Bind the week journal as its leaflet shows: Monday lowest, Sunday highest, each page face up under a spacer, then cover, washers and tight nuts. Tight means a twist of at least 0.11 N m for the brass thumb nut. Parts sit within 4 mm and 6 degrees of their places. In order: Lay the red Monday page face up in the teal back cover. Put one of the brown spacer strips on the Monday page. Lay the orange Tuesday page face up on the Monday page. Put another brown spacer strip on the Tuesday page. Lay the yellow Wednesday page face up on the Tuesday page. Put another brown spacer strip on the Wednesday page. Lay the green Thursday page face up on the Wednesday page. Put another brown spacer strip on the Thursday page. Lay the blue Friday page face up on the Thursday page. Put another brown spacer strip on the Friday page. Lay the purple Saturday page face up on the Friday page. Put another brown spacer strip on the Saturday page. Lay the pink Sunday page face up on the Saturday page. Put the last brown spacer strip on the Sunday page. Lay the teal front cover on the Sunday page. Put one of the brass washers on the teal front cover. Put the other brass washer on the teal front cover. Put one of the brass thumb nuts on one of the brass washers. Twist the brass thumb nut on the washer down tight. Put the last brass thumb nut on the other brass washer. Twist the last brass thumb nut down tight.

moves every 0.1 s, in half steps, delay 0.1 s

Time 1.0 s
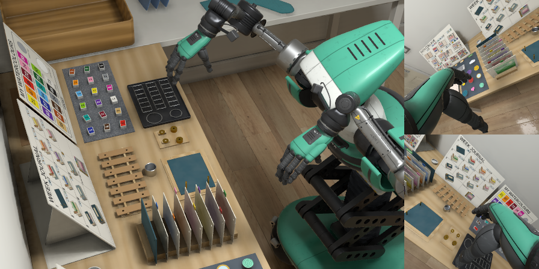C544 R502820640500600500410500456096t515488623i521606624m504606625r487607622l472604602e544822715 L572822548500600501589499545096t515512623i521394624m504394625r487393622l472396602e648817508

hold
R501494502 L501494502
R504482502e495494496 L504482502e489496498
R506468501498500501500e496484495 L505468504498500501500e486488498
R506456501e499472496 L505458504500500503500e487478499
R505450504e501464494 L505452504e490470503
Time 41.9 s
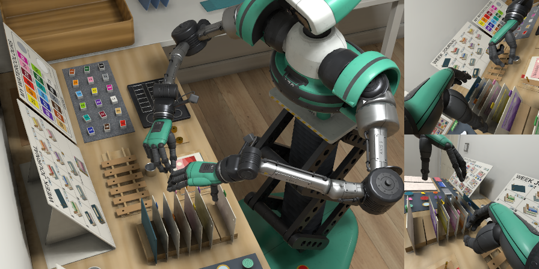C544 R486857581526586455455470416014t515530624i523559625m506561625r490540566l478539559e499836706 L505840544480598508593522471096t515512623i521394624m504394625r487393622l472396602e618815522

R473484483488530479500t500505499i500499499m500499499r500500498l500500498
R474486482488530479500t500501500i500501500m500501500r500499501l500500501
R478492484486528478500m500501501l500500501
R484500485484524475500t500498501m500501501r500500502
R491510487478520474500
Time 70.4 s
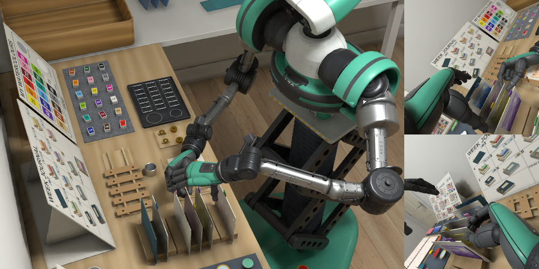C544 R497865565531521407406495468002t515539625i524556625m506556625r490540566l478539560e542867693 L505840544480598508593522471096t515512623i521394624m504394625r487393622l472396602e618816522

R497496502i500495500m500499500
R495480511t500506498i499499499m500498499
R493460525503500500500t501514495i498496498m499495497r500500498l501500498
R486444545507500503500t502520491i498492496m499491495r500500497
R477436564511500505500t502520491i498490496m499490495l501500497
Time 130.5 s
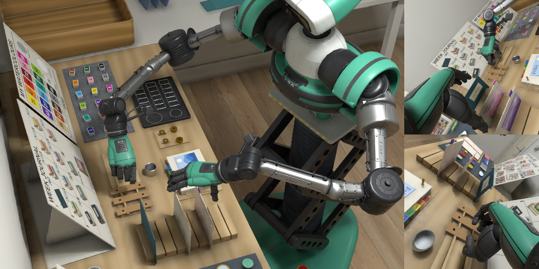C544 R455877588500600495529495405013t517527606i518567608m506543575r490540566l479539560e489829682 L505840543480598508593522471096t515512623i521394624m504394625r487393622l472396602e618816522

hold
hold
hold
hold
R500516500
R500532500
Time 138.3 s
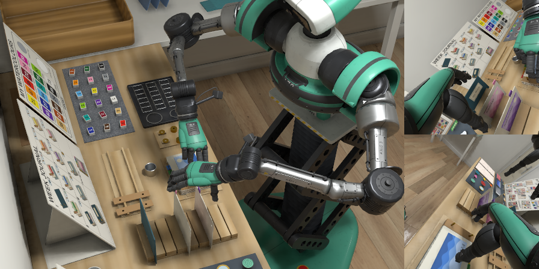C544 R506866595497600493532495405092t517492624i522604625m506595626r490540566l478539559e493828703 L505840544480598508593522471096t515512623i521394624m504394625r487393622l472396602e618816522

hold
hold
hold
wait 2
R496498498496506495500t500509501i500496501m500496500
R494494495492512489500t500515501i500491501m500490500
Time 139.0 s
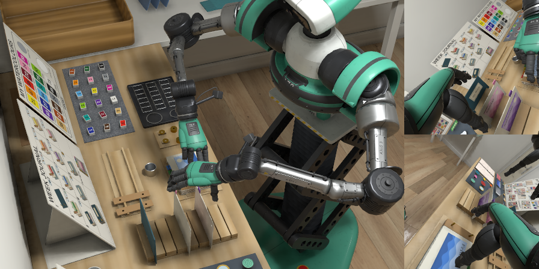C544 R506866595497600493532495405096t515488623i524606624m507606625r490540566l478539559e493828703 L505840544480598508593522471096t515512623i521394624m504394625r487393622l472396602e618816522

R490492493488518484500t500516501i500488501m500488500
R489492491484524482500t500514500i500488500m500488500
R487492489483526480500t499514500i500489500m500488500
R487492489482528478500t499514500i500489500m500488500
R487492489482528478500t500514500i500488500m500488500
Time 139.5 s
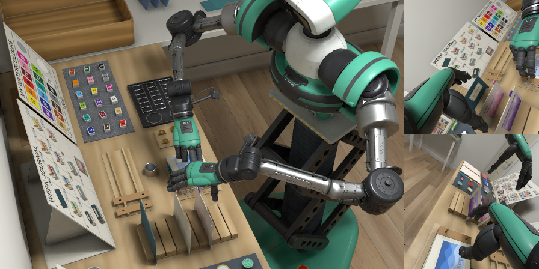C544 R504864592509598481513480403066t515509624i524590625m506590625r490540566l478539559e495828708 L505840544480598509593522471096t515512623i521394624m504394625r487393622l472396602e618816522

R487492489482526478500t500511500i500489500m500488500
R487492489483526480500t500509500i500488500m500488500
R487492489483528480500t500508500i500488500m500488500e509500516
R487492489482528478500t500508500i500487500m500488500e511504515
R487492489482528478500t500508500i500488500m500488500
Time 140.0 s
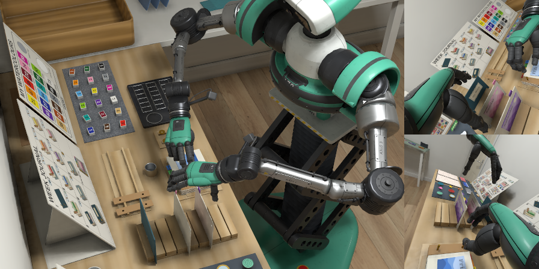C544 R501862589521590462483465408031t515525624i524571626m506572625r490540566l478539559e498829713 L505840544480598509593522471096t515512623i521394624m504394625r487393622l472396602e618816522

R487492489482526478500t501502499i500497499m500498499r500500499
R490492490482526478500t500499500i500497500m500499500r499500500
R490494490483528480500t500500501i500499500m499500500
R490494490483528480500t500503500i500496500m500496500r500501500l501500499
R489494488484528477500t500501500i500498500m500498500l501500500
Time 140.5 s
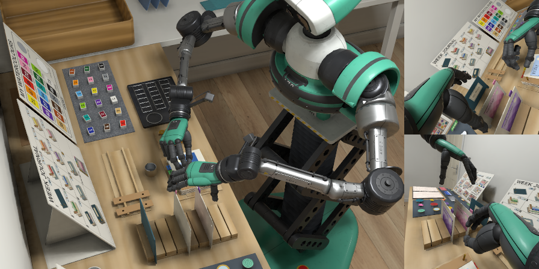C544 R498859585526577442453457423017t515530624i524562626m506563625r490540566l478539559e504836716 L505839544479598508593522471096t515512623i521394624m504394625r487393622l472396602e617816522

R489494488484528477500t500502500
R492496489484526477500t500505499i499498499m500499499r500500499l500500499
R495498489484526477500t500501500i500500499m500499500r500500501l500500501
R500504490484522475500i500501500
R507508490483518470500t500499501r500500501l500500501
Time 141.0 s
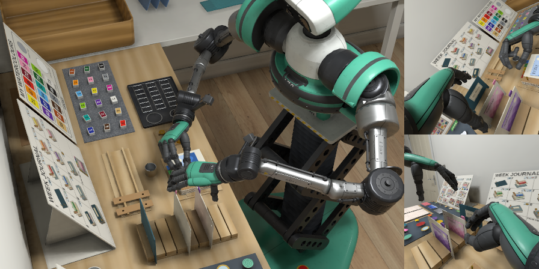C544 R495857581525561425428460444009t515535624i523558625m506560624r490540565l479539559e519852713 L505840544480598509593522471096t515512623i521394624m504394625r487393622l472396602e617816522

R513512491482514468500
R517516490484512467500
R519518492484510467500
R519518492484510467500
R519516492485508469500
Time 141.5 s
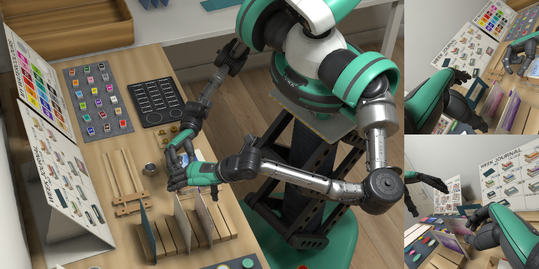C544 R498860578529540413412476459011t515534625i524560625m506560625r490540566l479539560e535861708 L505840544480598508593522471096t515512623i521394624m504394625r487393622l472396602e617816522

R519514492486508471500
R515514494488506477500
R509510496491504484500
R506504498496502491500
hold
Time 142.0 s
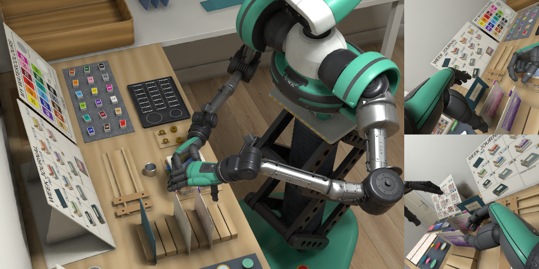C544 R502863576531523408406493466011t515534625i524560625m506560625r490540566l479539560e546865705 L505840544480598508593522471096t515512623i521394624m504394625r487393622l472396602e617816522

hold
hold
R503502488
R508504474
R511506470
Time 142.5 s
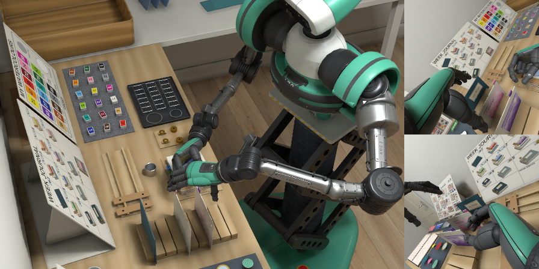C544 R503863575531521407406495467011t515534625i524560625m506560625r490540566l479539560e547865704 L505840544480598508593522471096t515512623i521394624m504394625r487393622l472396602e617816522

R509504471
R508504477
R509504481
R505502489
R502500496
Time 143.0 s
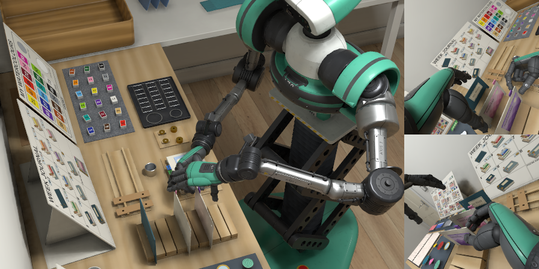C544 R505865568531521407406495467011t515534625i524560625m506560625r490540566l479539560e550868696 L505840544480598508593522471096t515512623i521394624m504394625r487393622l472396602e617816522

hold
hold
R498500501t500504499i500497500m500498500
R497500500t500507499i500495500m500496500
Rt500506500i500495500m500495500
R497498500t500504500i500494500m500495500
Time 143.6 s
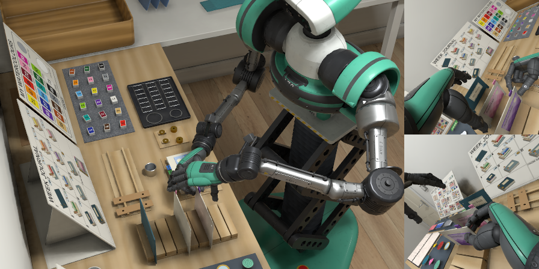C544 R505865567531521407406495467006t515537624i524558626m506558625r490540566l479539560e550868696 L505840544480598508593522471096t515512623i521394624m504394625r487393622l472396602e617816522

R497498500t500504500i500494500m500495500
R498496501t500501500i500497500m500495500
R495480511t501508497i499497498m500498498r500500499l500500499
R492460523501500502500t502516494i498494497m499495497r500500497l500500497
R486444545507500503500t503523491i497491496m499493495l501500497
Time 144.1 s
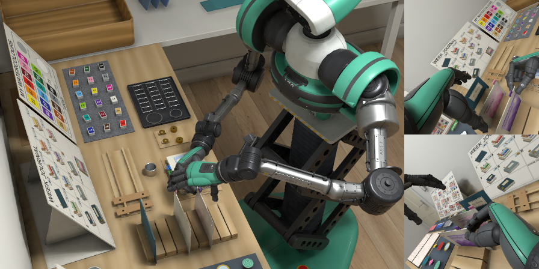C544 R504863568531521407406495467000t515539625i524553626m506553626r490540566l479539560e549868696 L505840544480598509593522471096t515512623i521394624m504394625r487393622l472396602e617816522

R478438565512500503500t502520492r500500497
R473444579512500503500i498489496m500492496r500500497l501501497
R471454586510500503500
R468470592507500503500i498489495r500500497
R468484595504500499500r500500497l500500498
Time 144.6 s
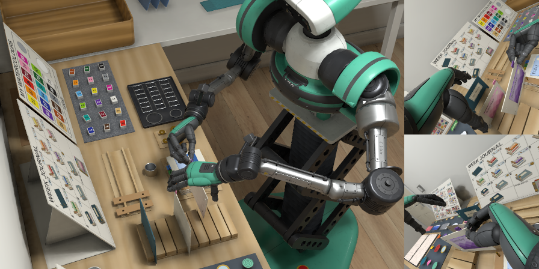C544 R499849586530530409406495467000t515542624i524553626m507554625r490540561l479540555e545863710 L505840544479597509593522471096t515512623i521394624m504394625r487393622l472396602e618816522

R468492595505500494500e476422604
R468494589505502486500m499491495r500501497l500500498e480416591
R477498564509504471500e484442556
R483506537513506456500e484474522
R485508523514506451500t503519492i497490496r499501499l500501499e479488505
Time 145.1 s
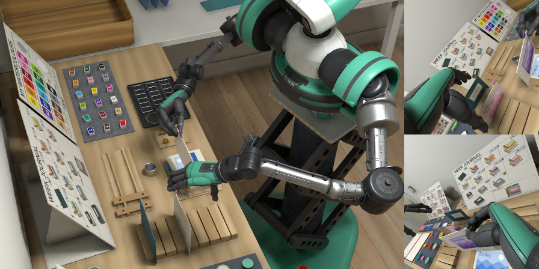C544 R492847608532533411405508468000t515542624i524553625m507554625r491541558l479540552e539845733 L505839544479598508593522471096t515512623i521394624m504394625r487393622l472396602e618816522

R487508519515506452500e474488502
R488508521515506452500e471486501
R490512520515508452500r500501499l500501499
R490518517515508452500
R491524511515506452500
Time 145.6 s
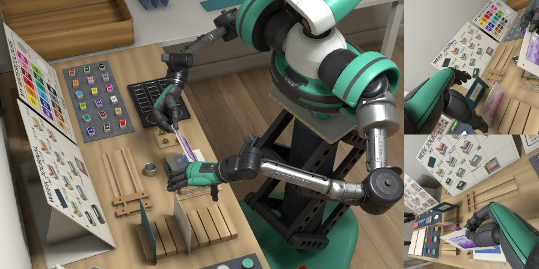C544 R489850614540528413418553479000t515542624i524554625m507554625r490542557l478541551e533842733 L505839544479598508593522471096t515512623i521394624m504394625r487393622l472396602e618816522

R493532507516504451500
R494538505516506451500
R495538504515506452500
R496540505515506452500
R498540504514506455500
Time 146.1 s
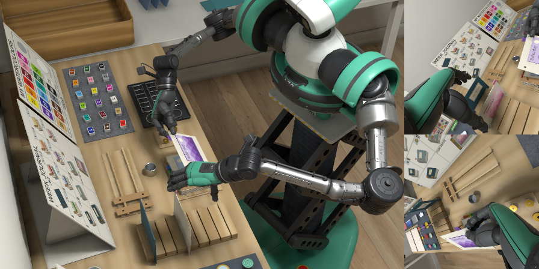C544 R487858616546521414449586493000t515542624i524554625m507554625r490543556l478542551e525840731 L505840544480598508593522471096t515512623i521394624m504394625r487393622l472396602e618816522

R498542501514506458500
R498542501511504465500
R498538501511502470500
R500534500508502474500
R502528499506504478500
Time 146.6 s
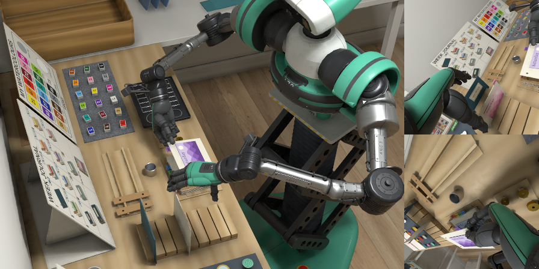C544 R486869617549513414483598506000t515542624i524554625m507554625r490543556l478542551e519842725 L505840544480598508593522471096t515512623i521394624m504394625r487393622l472396602e618816522

R502516499
hold
R501500502
hold
R500500500502500499500
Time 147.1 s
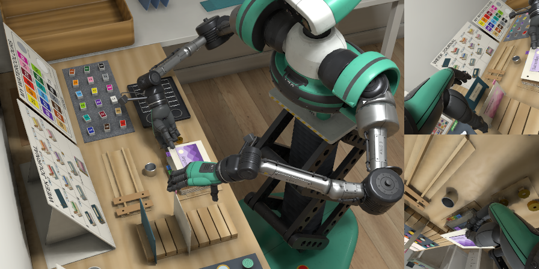C544 R486873617548511413493599509000t515542624i524553625m507554625r490543556l478542551e519843723 L505840544480598508593522471096t515512623i521394624m504394625r487393622l472396602e618816522

R498502501502502496500
R497504502503504493500
R497506502503504493500
R498508501501504494500
R500510500
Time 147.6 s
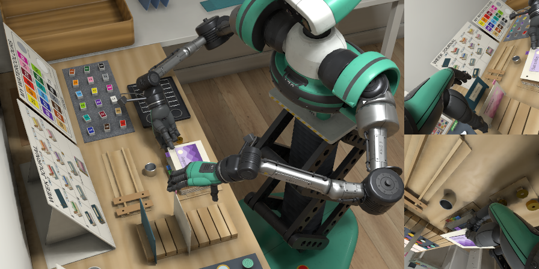C544 R485874617547511412497599511000t515542624i524553625m507554625r490543556l478542551e519843723 L505840544480598508593522471096t515512623i521394624m504394625r487393622l472396602e618816522

R500510500
hold
hold
hold
R500498500504500502500
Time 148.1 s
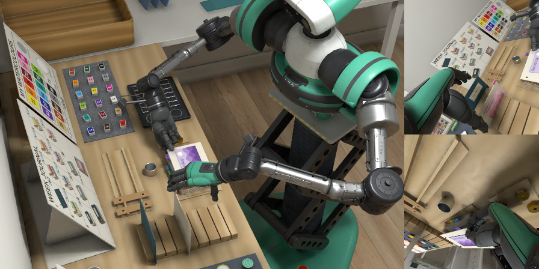C544 R485876617546510412499599511000t515542624i524553625m507554625r490543556l478542551e519844723 L505840544480598508593522471096t515512623i521394624m504394625r487393622l472396602e618816522

R500496497508500501500
R500496497510500503500
R500496497510500503500
R500496497510500503500
R500496497508500501500
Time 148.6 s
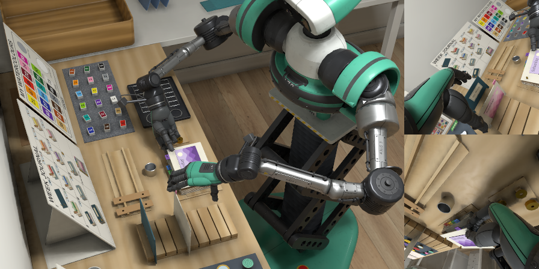C544 R485876617545517413497598517000t515542624i524553625m507554625r490543556l478542551e517843722 L505840544480598508593522471096t515512623i521394624m504394625r487393622l472396602e618816522

hold
hold
hold
Rt504519492i498491496m498490495
hold
R502498499
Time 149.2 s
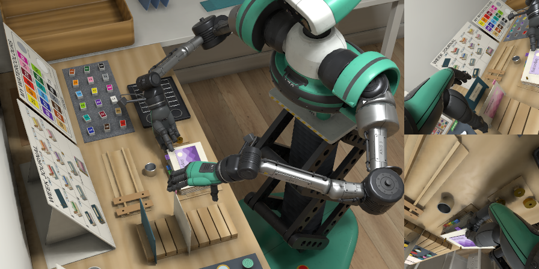C544 R485875617545520413496598521000t515542624i524553625m506554625r490543556l478542551e516842722 L505840544480598508593522471096t515512623i521394624m504394625r487393622l472396602e618816522

hold
hold
hold
R502498499503498500500t502510497i499495499m500495498
R502498499506498501500t499500500i500499500m500499500
R502496499507500503500t500499500i500501500m500501500
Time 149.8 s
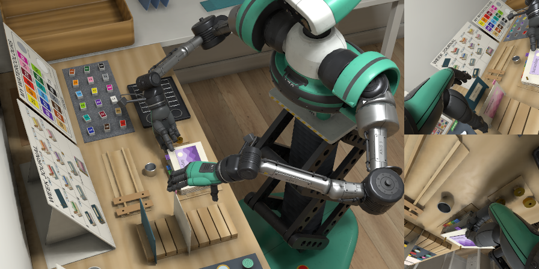C544 R485875616546522414495597522000t515542624i524554626m506554625r490543556l478542551e515842722 L505840544480598508593522471096t515512623i521394624m504394625r487393622l472396602e618816522

R502496499507500503500t500499500i500502500m500502500
R498496501510500503500t501499499i500503499m500503499
R498496504511500505500t500498500i500503500m500503500
R499500506514500505500t500493500i500505500m500505500r500500503l500499503
R501504504516500505500r500499504
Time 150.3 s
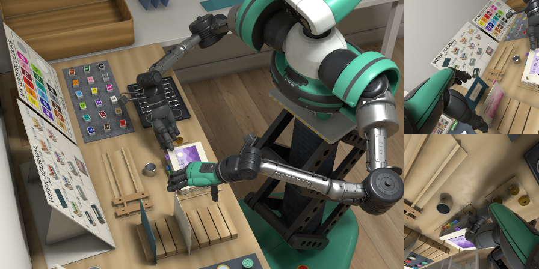C544 R485875617545530416492595530004t515539624i524557625m506558625r490543556l478542551e513840721 L505840544480598508593522471096t515512623i521394624m504394625r487393622l472396602e618816522

R500506503518500504500m500503500r500498507l501498506
R498506504518500504500i499501500l500499503
R496508505519500506500r500500504l500500503
R499508506520500508500r500500502l500500502
R499502508520500508500r500500502
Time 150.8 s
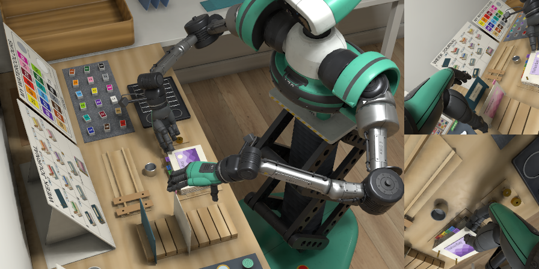C544 R485877618543546422488588546013t515533624i523561626m506562625r490541564l478540557e509839719 L505840544480598508593522471096t515512623i521394624m504394625r487393622l472396602e618816522

R495492511523498508500m500499500
R481472508526498508500r500500502l500500501
R470452507526500508500
R467450506522500506500
R474458504518500504500l501499501e470478475
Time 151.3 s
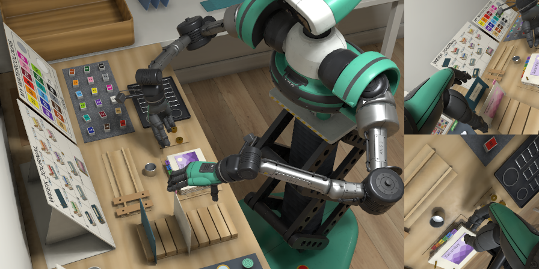C544 R480871622538565435482575564013t515533624i523561625m506561625r490541566l478540559e503836713 L505840544480598508593522471096t515512623i521394624m504394625r487393622l472396602e618816522

R487476502
R496492501
hold
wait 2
Rt500495501i500507502m500497498
Rt500482503i499521503m499486486
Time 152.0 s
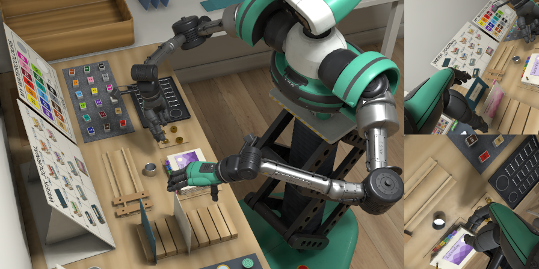C544 R477868622537569439481571568013t515533624i523561626m506561625r490541566l479539560e499833709 L505840544480598508593522471096t515512623i521394624m504394625r487393622l472396602e618816522

Rt500467501i495535501m499482468
Rt501464498i496536497m500488458
Rt500471496i493524495m501497466
Rm501501482
Rm501500493
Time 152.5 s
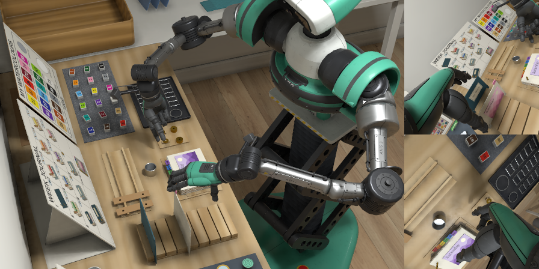C544 R477868622538569439481571568066t515492624i517603625m506544579r490541566l479539560e499833709 L505840544480598508593522471096t515512623i521394624m504394625r487393622l472396602e618816522

Ri499503499
hold
R499498498500498503500t500502501i499497501
R495496494500486510500t500508501i499490501
R492494486498472521500t500511501i500488501
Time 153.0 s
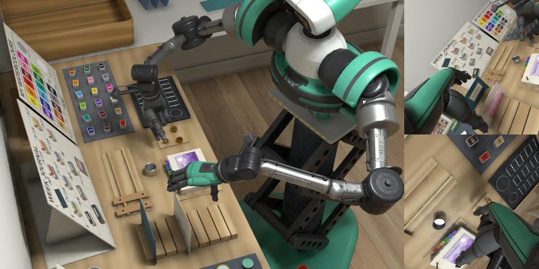C544 R477868622537570439478570568069t515489623i515602625m506544575r490541566l479539560e499833709 L505840544480598508593522471096t515512623i521394624m504394625r487393622l472396602e618816522

R488490479496458532500t500514501i500489497
R484490475495448541500i500490490
R483488473496444545500i501487483
R484488472496442545500t500501497i501489485
R483488473496442545500t501504493i502490491
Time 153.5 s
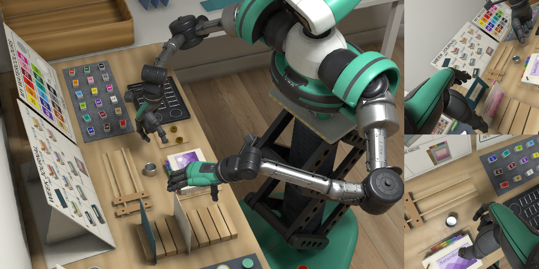C544 R473866616536581454431556545042t515504625i515580612m506544575r490541566l479539560e496831707 L505840544480598508593522471096t515512623i521394624m504394625r487393622l472396602e618816522

R483488473496442545500t501510486i501490498
R486488473493442545500t501511484i501495500
R486490473493442545500t500510487i500495500
R484494472493440542500t500509494i500497500
R487498468495438538500t501509498
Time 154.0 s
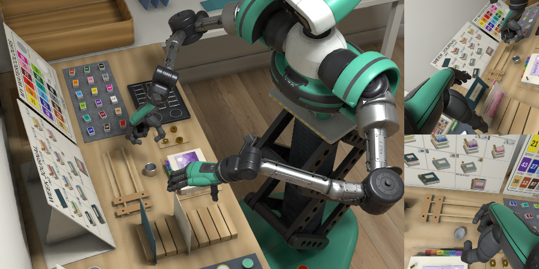C544 R468863609522592467402521496024t516518607i517569608m506544575r490541566l479539560e496828710 L505840544480598508593522471096t515512623i521394624m504394625r487393622l472396602e618816522

R487502468497436534500t500504500
R487506465498434531500e496488505
R486512461499432526500t500502500
R487516458501430522500t500499500i500499500
R487520455501428519500t501502499i501496499m500500499r500500499l500500499
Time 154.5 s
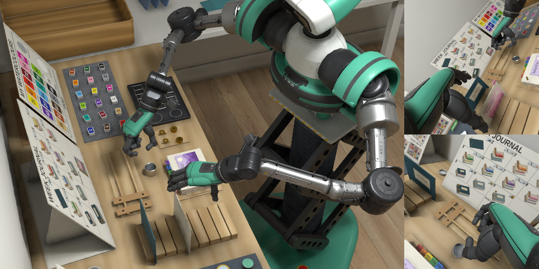C544 R464865600512597477421495438016t516524607i517567608m506544575r490541566l479539560e495826710 L505840544480598508593522471096t515512623i521394624m504394625r487393622l472396602e618816522

R489520454503428518500t501501500i500499500l500501500
R489520454503430515500t500503499i500498499l500500499
R490520453503430515500t500501500i499502500l500500501
R492520454505428516500t500501500i500502500m500500501
R490520455506428518500
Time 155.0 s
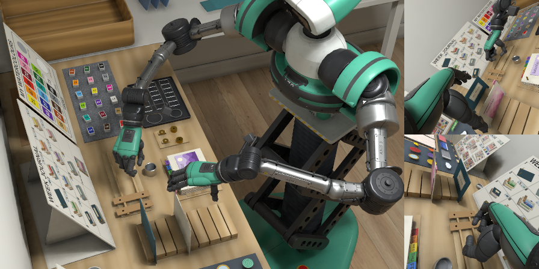C544 R460871588508599489478491403013t517526606i517566607m506543574r490541566l479539559e491828697 L505840544480598508593522471096t515512623i521394624m504394625r487393622l472396602e618816522

R491522457505430516500
R492524459503434515500
R496534474503456510500
R499540488502480506500
R500528500
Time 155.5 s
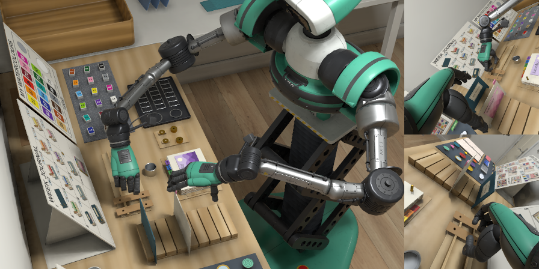C544 R458879579500600495530495405013t517527606i517567607m506543575r490541566l479539560e490830675 L505840543480598508593522471096t515512623i521394624m504394625r487393622l472396602e618816522

hold
hold
hold
R502516499
R500532497
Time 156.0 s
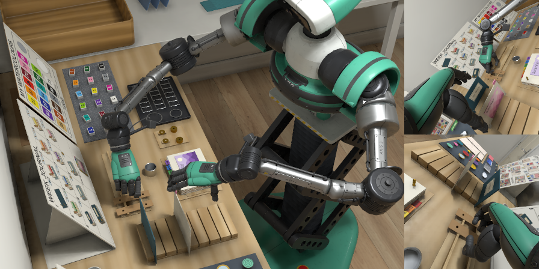C544 R458881579500600495531496405013t517527606i517567607m506543575r490541566l479539560e490831674 L505840544480598508593522471096t515512623i521394624m504394625r487393622l472396602e618816522

R500534497
R500524500
R501514502
R500504500
hold
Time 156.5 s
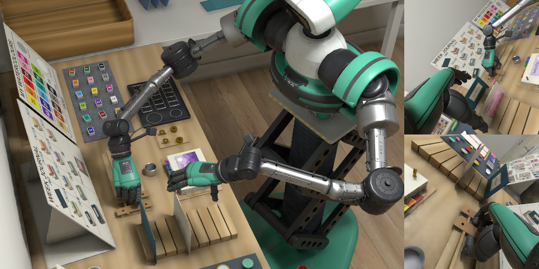C544 R458888578500600495531496405013t517527606i517567607m506543575r490541566l479539560e492833672 L505840544480598508593522471096t515512623i521394624m504394625r487393622l472396602e618816522

hold
Rt500503500i500498500
Rt500505500i500495500
hold
Ri500495500
Rt500499499i500499499
Rt501501498i501497498m500500497r500500498l500500498
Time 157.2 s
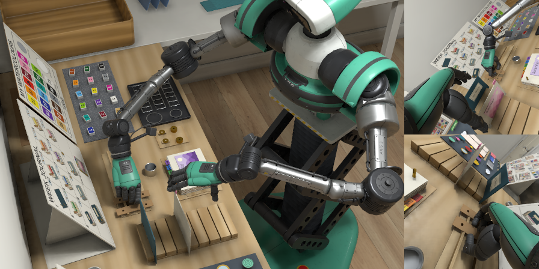C544 R458888578500600495531496405009t517530607i517564608m506543575r490541566l479539560e492833672 L505840544479598508593522471096t515512623i521394624m504394625r487393622l472396602e618816522

Rt501502498i501497498r500500497l501500497
Rt501504499i501496499m500500497
R501496502m500500497r500500497l501500497
R503482500t499503499m500500497r500500497
R508464501m500500497l500500498
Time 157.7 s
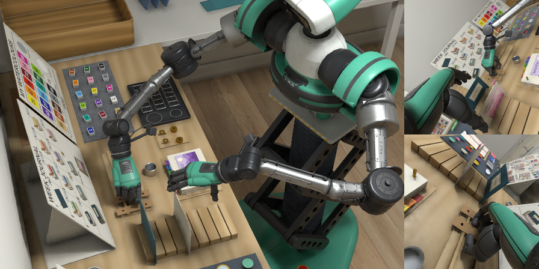C544 R458888578500600495531496405009t518529606i518564608m506544571r490540563l479539557e492833672 L505840544480598508593522471096t515512623i521394624m504394625r487393622l472396602e618816522

R527448507m500500497r500500497l500500498e490484534
R551444512
R572456517m500500497r500501498l500501498
R588474520
R595488522
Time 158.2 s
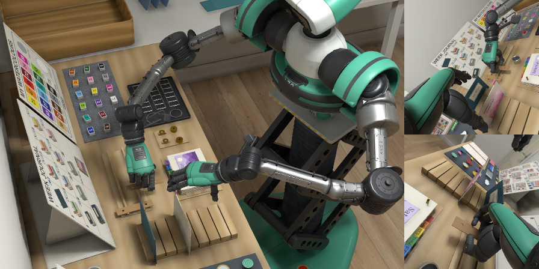C544 R471876581499600495531496405009t517529607i518564608m506544566r491541558l479540553e490830682 L505840544480598509593522471096t515512623i521394624m504394625r487393622l472396602e618816522

R597496521m500501499r499501499l500501499
R597498521
R597498521
R588500520e506500528
R577506518
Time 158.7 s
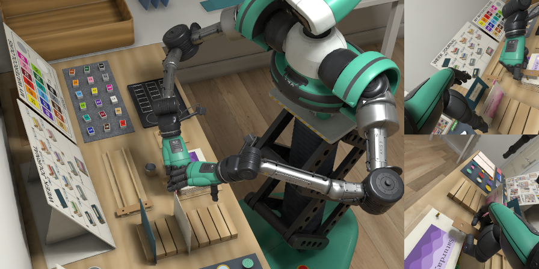C544 R497875587499600495531496405010t517529607i518564608m506545565r490542557l478541552e492832694 L505840544480598509593522471096t515512623i521394624m504394625r487393622l472396602e618816522

R555514512
R536518509
R517512503
hold
R500500500
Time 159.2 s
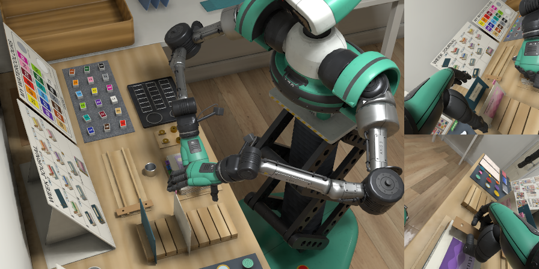C544 R508878590500600496532496405010t517529607i518564608m506545565r490542557l478541552e494833697 L505840544480598509593522471096t515512623i521394624m504394625r487393622l472396602e617816522

hold
hold
R500500500
hold
R498500501
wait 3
R502506499498502501500
R502510499497506502500
